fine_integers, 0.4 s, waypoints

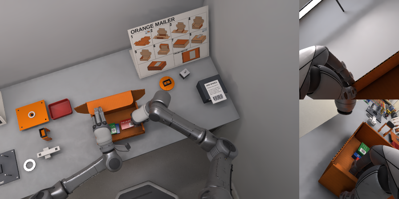R 539 -165 816, 1 -1 -100, -2 100 -1, 6, tips 17 38 134, 25 61 134, 7 60 133, -11 47 60. L 606 2 997, 97 1 -23, -23 -1 -97, 0, tips 18 -48 131, 23 -62 135, 7 -63 135, -11 -47 60. Base. Camera 237 -107 2099, 30 -10 -95, -33 -94 0
53943,-16530,81589,-288,31266,-120,605,1654,3816,13374,2502,6077,13415,697,6006,13348,-1103,4706,6013,60626,167,99653,-13891,13715,-10850,0,1833,-4765,13120,2312,-6219,13503,733,-6276,13469,-1079,-4710,6017,0,0,0

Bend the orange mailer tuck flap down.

53947,-16534,81590,-285,31277,-116,0,1851,4850,13079,2472,5880,13340,608,5795,13271,-1098,4668,6043,60646,160,99578,-13906,13723,-10832,0,2034,-7570,11418,2188,-4481,12795,592,-4753,12760,-1078,-4718,6020,-2,-3,2
